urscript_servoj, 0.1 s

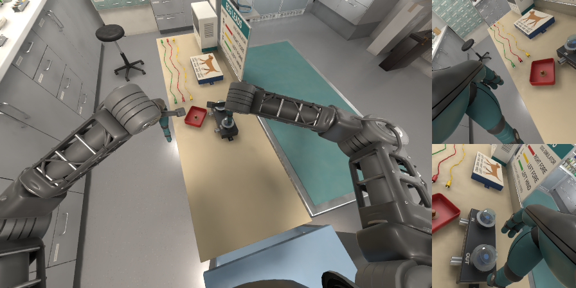R joints 75 45 -75 108 44 -93 82, 583 -190 141, 1 0 -100, 92 -40 1, 76, tips 15 1 124, 24 92 126, 6 92 126, -10 41 65. L joints 75 30 -65 109 47 -98 66, 548 62 213, 0 0 -100, -100 0 0, 96, tips 15 12 123, 21 -106 124, 4 -106 125, -13 -107 122. Torso joints 337. Camera 221 -18 622, 44 -13 -89, -29 -96 0
servoj([1.3109, 0.7780, -1.3083, 1.8865, 0.7649, -1.6149, 1.4237]) # right
rq_move(54) # right
set_thumb([0.015, 0.001, 0.124]) # right
set_index([0.024, 0.092, 0.126]) # right
set_middle([0.006, 0.092, 0.126]) # right
set_ring([-0.010, 0.041, 0.065]) # right
servoj([1.3142, 0.5314, -1.1343, 1.9078, 0.8276, -1.7023, 1.1506]) # left
rq_move(0) # left
set_thumb([0.015, 0.012, 0.123]) # left
set_index([0.021, -0.106, 0.124]) # left
set_middle([0.004, -0.106, 0.125]) # left
set_ring([-0.013, -0.107, 0.122]) # left
set_torso([0.337])

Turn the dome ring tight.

servoj([1.3282, 0.8587, -1.2691, 1.9884, 0.8411, -1.5791, 1.3081]) # right
set_index([0.023, 0.092, 0.126]) # right
